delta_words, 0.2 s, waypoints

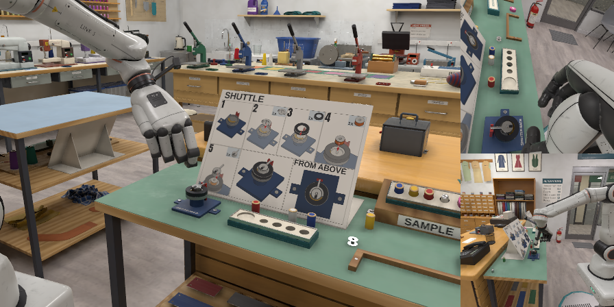R -107 319 908, 18 97 16, 53 4 -84, 23, tips 24 35 155, 24 98 157, 9 62 105, -14 56 92, -30 54 83. Camera 447, 1 31 95, 100 -2 0

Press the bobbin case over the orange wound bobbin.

R left 18 up 32 near 20 tipaway 9 tipright 6 close 1t500500500i500500500m500500500r500501502l500501501
